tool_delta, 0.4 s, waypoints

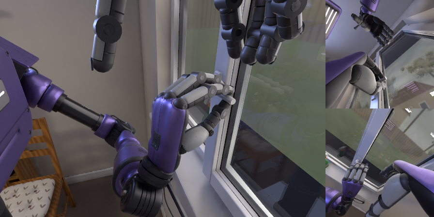R 21 50 260, 0 100 0, 96 0 27, 168, tips 26 -19 216, 37 182 218, 7 183 219, -22 184 213, -49 181 180. L 152 192 426, 83 -28 49, 31 95 1, 9, tips 25 -58 218, 36 -91 217, 7 -96 217, -22 -99 212, -48 -100 191. Camera 636, -1 48 88, 100 1 0

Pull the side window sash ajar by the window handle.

R500499500500500500500 L502487442502486510491t503473491i500503498m500502499r500501500l501501499
